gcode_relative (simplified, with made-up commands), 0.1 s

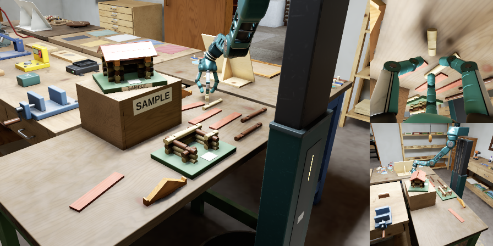R 474 -259 60, -17 19 -97, -97 -20 13, 37, tips 0 -27 153, 23 13 152, -23 14 152. Base. Camera -500 984 648, 60 -67 -44, -74 -67 1

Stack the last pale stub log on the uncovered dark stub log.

G91 G1 X0.0 Y-0.5 Z-2.0 A0.0 B0.0 C0.0 S37.9
